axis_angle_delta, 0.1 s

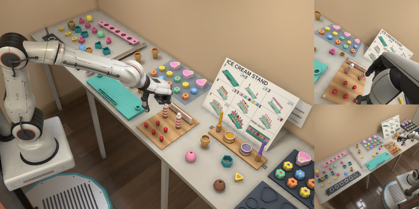R 608 -80 212, -2 0 -100, 99 15 -2, 44, tips 22 20 177, 22 110 178, 9 62 106, -14 57 94, -30 56 85. Base. Camera 183 -987 1204, 31 64 -70, 90 -43 0

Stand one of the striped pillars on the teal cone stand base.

position: 3.9 3.2 -1.7; rotation: 0.06 -0.41 0.91 3.0; gripper: 4.1; thumb: 0.0 0.3 0.0; index: 0.0 -0.2 0.0; middle: 0.0 0.0 0.0; ring: 0.0 0.0 0.0; little: 0.0 0.0 0.0
base: 0.0 0.0 0.0
